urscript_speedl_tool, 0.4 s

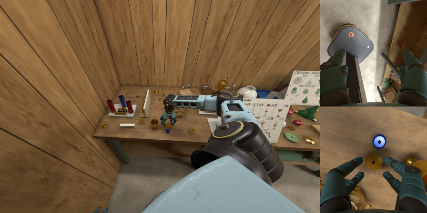R 60 655 481, 0 100 0, -98 0 -20, 42, tips 19 -29 131, 19 29 131, -19 29 131, -19 -29 131. L -254 665 -56, 21 92 33, 4 -34 94, 112, tips 19 66 131, 19 -66 131, -19 -66 131, -19 66 131. Base. Head -42 45. Camera 1458, 0 71 71, 100 0 0

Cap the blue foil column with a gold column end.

speedl(in_tool([0.004, 0.000, 0.057, 0.00, 0.01, 0.01]), a=5) # right
rq_move(160) # right
set_thumb([0.000, 0.000, 0.000]) # right
set_index([0.000, 0.000, 0.000]) # right
set_middle([0.000, 0.000, 0.000]) # right
set_ring([0.000, 0.000, 0.000]) # right
speedl(in_tool([0.000, 0.000, 0.000, 0.00, 0.00, 0.00]), a=5) # left
rq_move(0) # left
set_thumb([0.000, 0.000, 0.000]) # left
set_index([0.000, 0.000, 0.000]) # left
set_middle([0.000, 0.000, 0.000]) # left
set_ring([0.000, 0.000, 0.000]) # left
set_base([0.000, 0.000, 0.000])
set_head([0.00, 0.00])
